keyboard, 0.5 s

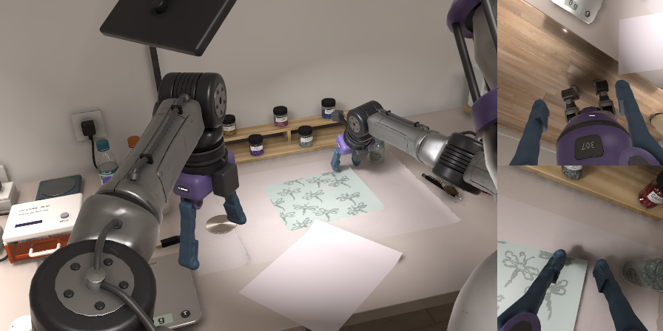R 193 739 1307, -15 83 53, 96 0 27, 44. L -91 471 647, 0 100 0, 55 0 84, 100. Camera 1519, -4 49 87, 100 9 0

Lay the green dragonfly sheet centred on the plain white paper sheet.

R> f12 x1
